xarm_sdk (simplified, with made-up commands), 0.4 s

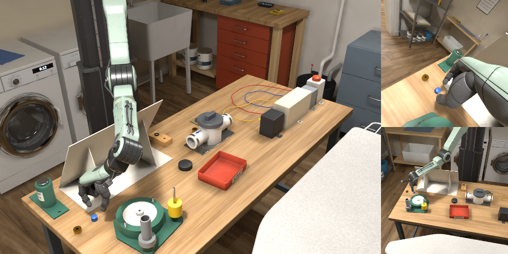R 557 -318 930, 3 -6 -100, -80 -59 1, 20, tips 19 29 149, 20 83 150, 8 52 89, -13 48 80. Base. Camera 1539 -531 1819, -73 43 -53, 51 86 -1
arm.set_servo_cartesian([556.6, -317.8, 929.9, 179.3, -4.1, -53.5])
arm.set_gripper_position(147)
arm.move_thumb(19.4, 28.7, 148.9)
arm.move_index(20.3, 83.3, 149.7)
arm.move_middle(7.9, 52.3, 89.3)
arm.move_ring(-13.4, 48.3, 79.6)
base.move(0.0, 0.0, 0.0)

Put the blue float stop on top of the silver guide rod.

arm.set_servo_cartesian([536.0, -325.4, 896.7, 179.7, 0.0, -52.4])
arm.set_gripper_position(146)
arm.move_thumb(19.5, 28.7, 148.9)
arm.move_index(20.2, 83.6, 150.2)
arm.move_middle(7.5, 52.5, 88.8)
arm.move_ring(-13.4, 48.3, 79.7)
